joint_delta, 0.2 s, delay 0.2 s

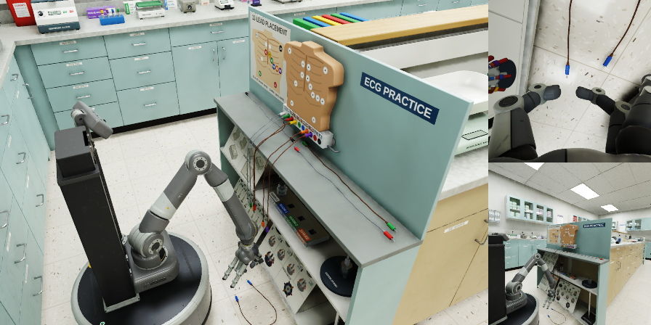R joints -23 45 -35 122 45 34 102, 496 -63 113, 0 -1 -100, -96 -28 0, 24, tips 0 -27 158, 30 125 157, 0 21 160, -30 125 156. Torso joints 83. Base. Camera 4 -1159 1580, 33 76 -56, 91 -42 -2

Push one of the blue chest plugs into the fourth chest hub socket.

R559569568466586449458496t500502500i500500501m500499500r500498501 B500500500
